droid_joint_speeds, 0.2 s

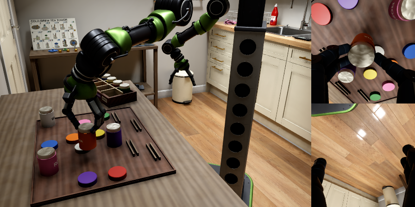R joints 3 -9 66 -9 -97 3, 246 -267 771, -2 -16 -99, 100 -1 -2, 126, tips 0 -75 146, 12 74 147, -12 74 147. L joints 74 17 68 38 -72 103, 278 692 942, -2 0 -100, 100 9 -2, 36, tips 0 25 144, 12 -29 146, -12 -28 146. Torso joints 845. Base. Camera -155 1281 1308, 32 -86 -39, -94 -35 0

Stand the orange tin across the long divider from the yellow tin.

[-0.01, 0.00, 0.01, 0.01, 0.00, 0.01, 0.00, 0.000, 0.000, 0.000, 0.000, 0.000, 0.000, 0.000, 0.000, 0.000, -0.47, -0.50, 0.87, -0.18, -0.12, 0.53, 0.83, 0.000, 0.000, 0.000, 0.000, 0.000, 0.000, 0.000, 0.000, 0.000, 0.000, 0.000, 0.000, 0.00]
